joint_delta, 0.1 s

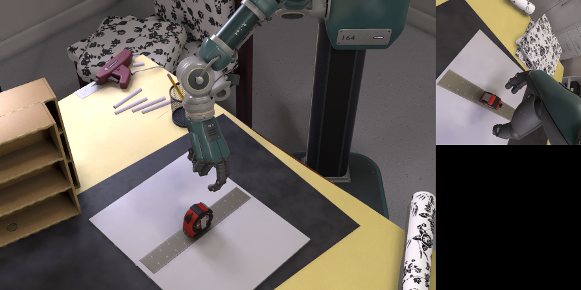R joints 138 -2 139 96 66 49 62, 537 -373 168, -3 -33 -94, 76 61 -24, 71, tips 15 4 125, 24 90 126, 6 90 125, -10 40 62, -22 40 55. Torso joints 566. Camera 1496 -275 1209, -70 -5 -71, -4 100 -3

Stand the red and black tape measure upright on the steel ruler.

R523504510507470494518501t500499500i500501500m500501500r500499503l501499503
